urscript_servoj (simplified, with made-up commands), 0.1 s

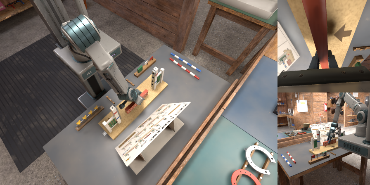R joints 16 52 13 117 49 22 35, 496 64 834, 0 45 -89, -100 0 1, 21. Torso joints 611. Base. Camera 813 -242 1686, -36 34 -87, 73 69 -3
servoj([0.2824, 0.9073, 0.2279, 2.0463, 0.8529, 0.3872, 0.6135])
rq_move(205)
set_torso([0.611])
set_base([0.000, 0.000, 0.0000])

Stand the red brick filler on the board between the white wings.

servoj([0.2906, 0.9096, 0.2353, 2.0473, 0.8558, 0.3825, 0.6047])
rq_move(255)
set_base([0.000, 0.000, 0.0002])
